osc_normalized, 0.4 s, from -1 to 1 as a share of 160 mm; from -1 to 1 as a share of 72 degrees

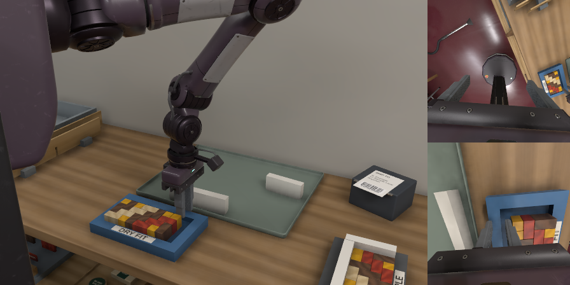R 181 -437 904, 0 0 -100, -52 85 0, 24. L 373 41 1257, 0 0 -100, 0 -100 0, 110. Base. Camera -606 -36 1470, 78 -48 -41, -52 -86 1

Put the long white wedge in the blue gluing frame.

[0.001, -0.008, 0.118, 0.000, 0.000, 0.000, 0.56, -0.001, 0.002, 0.000, 0.000, 0.000, 0.000, -1.00, 0.000, 0.000, 0.000]
